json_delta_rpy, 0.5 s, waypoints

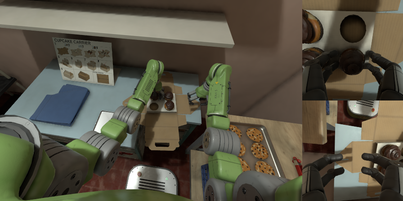R 548 -205 93, -2 14 -99, -14 98 14, 40, tips 18 -28 130, 18 28 131, -18 28 130, -18 -28 130. L 597 59 41, -1 0 -100, -12 99 0, 74, tips 19 45 147, 18 -45 146, -18 -45 146, -18 45 146. Base. Head 8 57. Camera 104 9 751, 54 8 -84, 14 -99 0

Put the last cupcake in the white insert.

{"right": {"position": {"x": -0.1, "y": 0.1, "z": 0.1}, "thumb": {"thumb_x": 0.0, "thumb_y": 0.1, "thumb_z": -0.4}, "index": {"index_x": 0.0, "index_y": 0.6, "index_z": -0.3}, "middle": {"middle_x": 0.0, "middle_y": 0.3, "middle_z": 0.1}, "ring": {"ring_x": 0.0, "ring_y": -0.3, "ring_z": 0.1}}, "left": {"position": {"x": -0.9, "y": 0.8, "z": 35.1}, "grip": 0.59, "thumb": {"thumb_x": 0.0, "thumb_y": 0.0, "thumb_z": 0.1}, "index": {"index_x": 0.0, "index_y": -0.4, "index_z": 0.0}, "middle": {"middle_x": 0.0, "middle_y": -0.4, "middle_z": 0.0}, "ring": {"ring_x": 0.0, "ring_y": 0.4, "ring_z": 0.0}}}
